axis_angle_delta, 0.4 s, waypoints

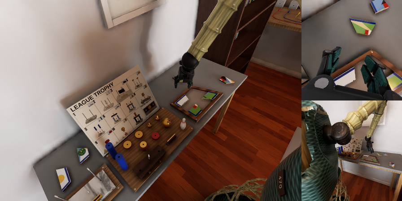R 612 -505 80, 19 -25 -95, -92 -39 -8, 69. Camera 421 223 755, 35 -58 -74, -90 -44 -8

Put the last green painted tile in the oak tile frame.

position: 2.0 -4.3 0.1; rotation: -0.11 0.02 0.99 33.6; gripper: 8.1
